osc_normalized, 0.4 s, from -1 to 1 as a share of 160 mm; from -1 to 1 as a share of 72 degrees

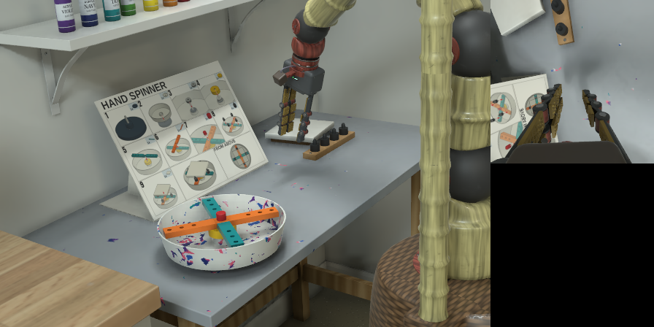R 595 -148 122, 29 -3 -96, -96 -3 -29, 37. Base. Camera -615 1110 703, 70 -63 -35, -69 -72 -8

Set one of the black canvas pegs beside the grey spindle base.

[0.205, -0.511, -0.136, 0.055, 0.141, -0.234, 0.44, 0.000, 0.000, 0.000]
